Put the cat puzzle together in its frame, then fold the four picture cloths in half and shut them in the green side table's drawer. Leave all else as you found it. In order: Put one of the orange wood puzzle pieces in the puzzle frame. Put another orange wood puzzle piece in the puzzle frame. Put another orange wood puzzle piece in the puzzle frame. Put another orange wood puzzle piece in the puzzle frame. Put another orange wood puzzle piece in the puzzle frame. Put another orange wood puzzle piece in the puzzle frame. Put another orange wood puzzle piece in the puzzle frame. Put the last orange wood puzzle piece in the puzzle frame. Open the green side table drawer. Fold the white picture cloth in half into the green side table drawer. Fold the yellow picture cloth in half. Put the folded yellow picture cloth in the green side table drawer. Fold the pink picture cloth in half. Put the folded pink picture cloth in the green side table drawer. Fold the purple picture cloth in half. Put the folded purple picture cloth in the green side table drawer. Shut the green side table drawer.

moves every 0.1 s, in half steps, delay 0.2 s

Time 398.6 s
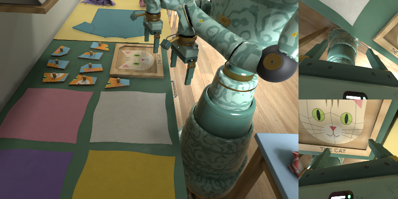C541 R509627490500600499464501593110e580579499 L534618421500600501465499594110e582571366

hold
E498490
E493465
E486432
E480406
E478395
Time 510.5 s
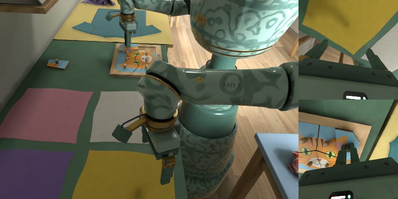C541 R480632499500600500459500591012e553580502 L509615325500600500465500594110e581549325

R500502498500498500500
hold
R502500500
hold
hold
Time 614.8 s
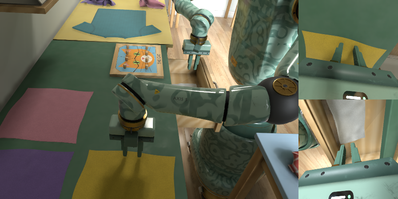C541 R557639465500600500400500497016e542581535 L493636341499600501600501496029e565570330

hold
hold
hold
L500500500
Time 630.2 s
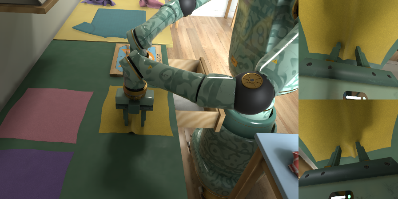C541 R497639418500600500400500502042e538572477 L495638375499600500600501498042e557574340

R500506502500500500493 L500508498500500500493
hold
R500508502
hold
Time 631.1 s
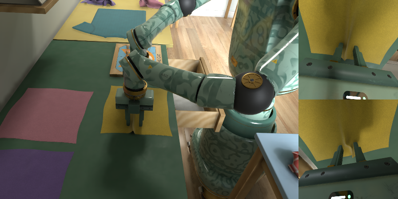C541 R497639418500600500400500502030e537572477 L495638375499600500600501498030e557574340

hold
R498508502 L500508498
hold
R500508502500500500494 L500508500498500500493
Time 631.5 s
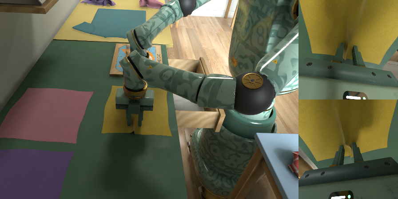C541 R497639418500600500400500502023e538572477 L495638375499600500600501498024e557574340

hold
hold
hold
R500506502500500500492 L500508498500500500493
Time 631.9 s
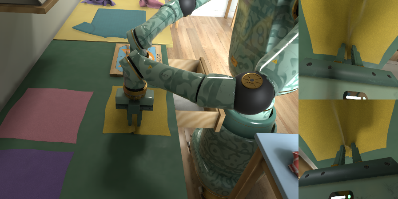C541 R497639418500600500400500502019e537572477 L495638375499600500600501498018e557574340

hold
R500508502
hold
R500508502500500500496 L500510498500500500496
hold
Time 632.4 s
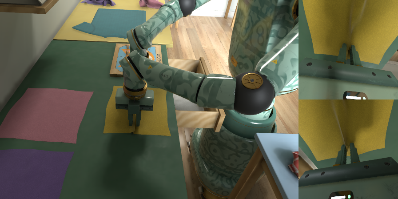C541 R497639418500600500400500502012e537572477 L494638376499600500600501498012e557574340

L502508498
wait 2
L502510498
hold
R500506502
L502508498
R500508502
hold
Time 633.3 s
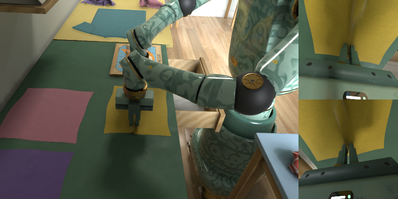C541 R497639418500600500400500502007e537572477 L494638376499600501600501498008e557574340

L502510498
hold
hold
hold
hold
L502508498
hold
hold
R500506502 L502510498
hold
hold
R502508502
L502508498
hold
hold
L502510498
hold
L502508498
hold
hold
L502510498
hold
L502508498
hold
hold
hold
L502510498
hold
L502508498
hold
hold
hold
hold
L502510498
hold
L502508498
hold
hold
hold
hold
hold
L502510498
hold
L502508498
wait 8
R500500500500500500500 L500500500500500500500
hold
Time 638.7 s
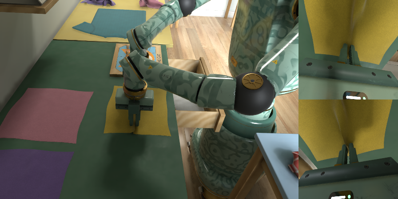C541 R497639418500600499400500502007e537572477 L494638376499600501600501498008e557574340

R500500500500500500495 L500500500500500500495
hold
R500500500500500500505 L500500498500500500505
hold
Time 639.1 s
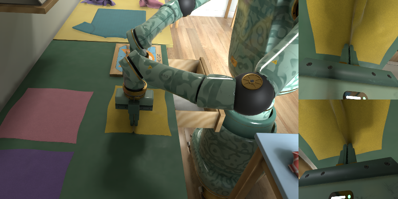C541 R497639418500600499400500502002e537572477 L494638376499600501600501498002e557574340

L502500500
R502500502500500500497
hold
R502502500500500500505
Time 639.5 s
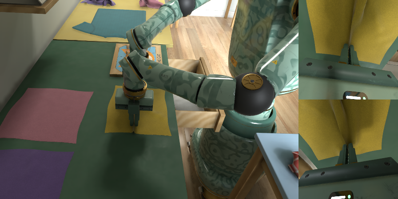C541 R497639418500600499400500502002e537572477 L494638375499600501600501498004e558574340

hold
R500500500
hold
hold
hold
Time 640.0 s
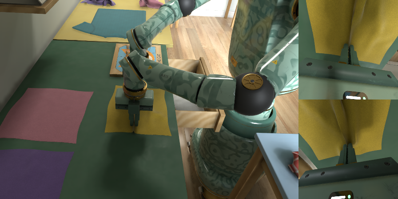C541 R497639418500600499400500502004e537572477 L494638375499600501600501498004e558574340

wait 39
R502500500500500500495 L500500500500500500495
hold
hold
hold
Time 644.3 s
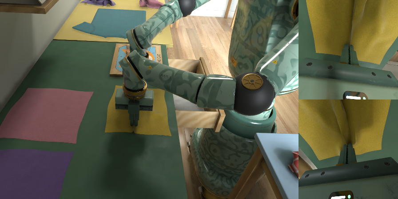C541 R497639418500600499400500502002e537572477 L494638375499600501600501498002e557574340

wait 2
R502498502500500500514 L502498498498500500515
R503494503 L504496499498500500514
R506488501502500498500 L506490499
R506484499 L506484501
R506484499 L506484501
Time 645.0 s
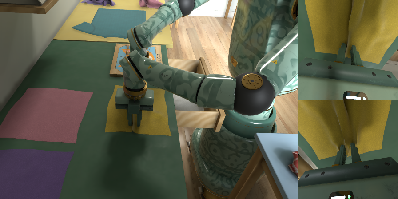C541 R498637418501600500400501502016e537572478 L495637375499600500600501499016e558574339

R506486501 L506486501
R506486501 L506484501
R506486499 L506484499
R504490499
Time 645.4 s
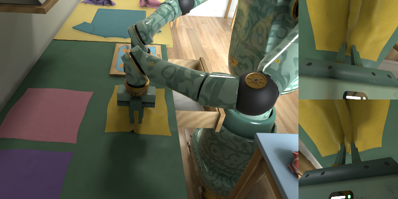C541 R499634418501600500400501502016e536571480 L496633375499600500600501498016e558572338

hold
hold
R508500500500502500503 L510500502500500500503
R516500500500500502497 L520500500500500500497
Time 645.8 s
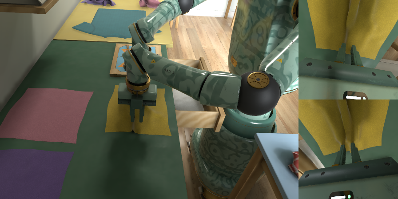C541 R499634418501600500400501502018e536571480 L497633375499600500600501498018e558572337

R524500501 L529500498
R531502501500500500500 L535500499500500500496
R533502499500502498497 L537500500
R533502499 L537502500
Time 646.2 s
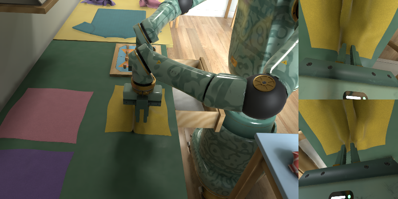C541 R505634418500600500400500502010e535573483 L503633375499600500600501498011e562572334

R529510498500500500500 L535510499
R523518499 L531516499500502498500
R518516500 L523514499
R512512501498500502500 L515512499500500500503
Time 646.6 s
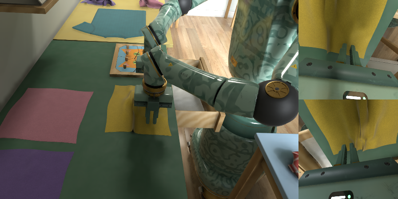C541 R510637418500600500400500503010e536575485 L510636375499600500600501498011e566572330

R506506499 L508506502500500500500
R504502499500500500500 L504502501500500500496
hold
hold
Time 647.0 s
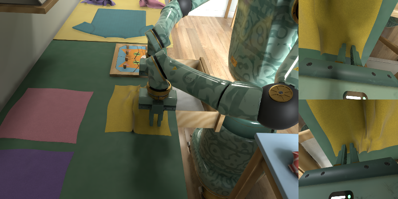C541 R512638418499600500400499503010e536577486 L512637375499600500600501498010e567573329

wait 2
R500500500
R500502500 L500500500
L500502500
R502502502 L500504500
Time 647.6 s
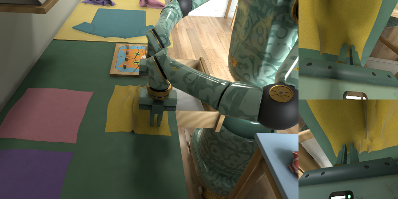C541 R512639418500600500400500503010e536577486 L512637375499600500600501498010e567573329

R502504502 L502504500
R500504500 L502504500
R502504498 L504504501
R506504499 L508504502
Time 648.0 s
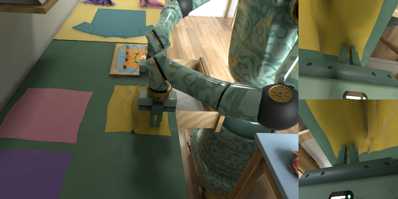C541 R512639418500600500400500503010e536577486 L511638375499600500600501498010e568574329

R513504499 L512504501
R518504500 L518504500
R523504499 L525504499
R523504499 L525504499
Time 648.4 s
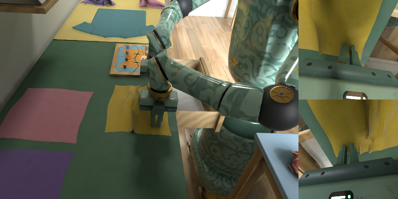C541 R513639418499600500400499503009e536577487 L513638375499600500600501498010e569574328

R523504499 L523504499
R523504499 L523504499
R525502499 L525504499
R525504499 L525504499
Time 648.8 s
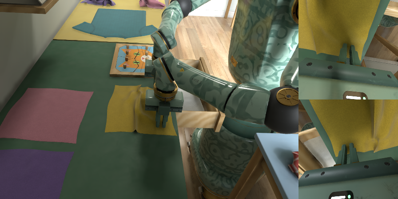C541 R518639418499600500400499503009e536578488 L518638375499600500600501498010e571573326

R522504501 L525504499
R523504499 L523504499
R521502498 L521504498
R518502500 L518504500
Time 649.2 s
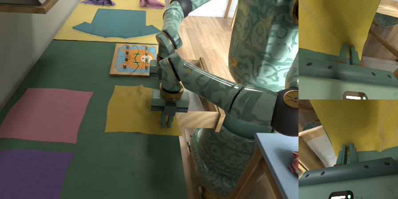C541 R522639418499600500400499503009e537579489 L521638375498600500600502498010e573573325

R512502501 L515504499
hold
hold
hold
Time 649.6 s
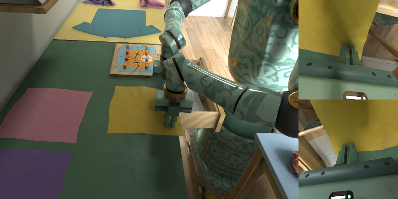C541 R524639418499600500400499503009e537579489 L523638375499600500600501498010e575573324

R502494500 L504494499
R500484500500500500510 L500484500500500498511
R488478499 L485478501
R477478501500500500524 L473478502500500500525
R469482503 L463482502
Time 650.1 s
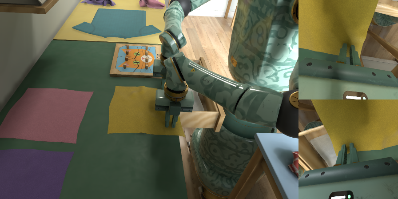C541 R523637418499600500400499502019e536577489 L523636375499600500600501498021e574571324

R462486504500500500512 L459488501500500500511
R461490502 L457492501
R461496502500500500509 L456496503500500500509
R461500502 L456500503
